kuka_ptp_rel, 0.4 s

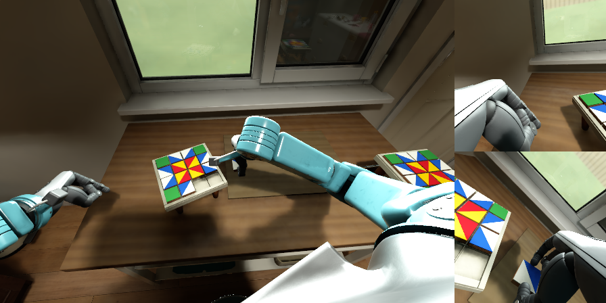R joints 36 37 -36 135 17 -116 67, 432 -228 914, -2 0 -100, 92 -39 -2, 21, tips 17 22 107, 17 70 108, 7 45 63. L joints 80 57 -89 126 30 -53 108, 503 127 938, 13 -54 -83, -98 -18 -4, 0, tips 21 -44 80, 18 -47 124, 6 -43 74. Torso joints 283. Base. Head -28 47. Camera 148 -37 1338, 60 -32 -73, -47 -88 0

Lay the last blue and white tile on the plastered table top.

R: PTP_REL {A1 6.37, A2 -10.70, A3 -10.72, A4 -5.18, A5 -1.59, A6 3.45, A7 -6.43}
R: GRIP(5.3)
L: PTP_REL {A1 -0.01, A2 -0.04, A3 0.00, A4 0.03, A5 -0.04, A6 -0.08, A7 0.04}
